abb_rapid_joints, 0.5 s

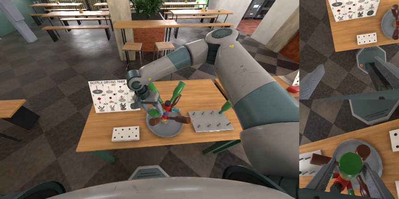R joints 98 10 -109 114 -83 91 -57, 450 -61 307, -6 -36 -93, 37 86 -36, 68. L joints -9 138 33 102 140 -94 32, 448 359 723, 0 0 -100, 0 -100 0, 128. Torso joints 877. Base. Camera 132 -3 818, 64 -5 -77, -7 -100 0
T_ROB_R: MoveAbsJ [97.7,10.4,-109.0,113.7,-82.7,91.2,-56.9], vmax, fine, tool0;
T_ROB_R: g_MoveTo 67.6;
T_ROB_L: MoveAbsJ [-8.9,137.7,32.6,101.6,139.8,-94.3,31.8], vmax, fine, tool0;
T_ROB_L: g_MoveTo 128.0;
Set_torso [877.2];
Set_base [0.0,0.0,0.0];

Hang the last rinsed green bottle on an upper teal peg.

T_ROB_R: MoveAbsJ [100.1,9.4,-106.4,112.9,-79.2,93.0,-57.3], vmax, fine, tool0;
T_ROB_L: MoveAbsJ [-8.8,137.6,32.5,101.7,139.7,-94.3,31.9], vmax, fine, tool0;
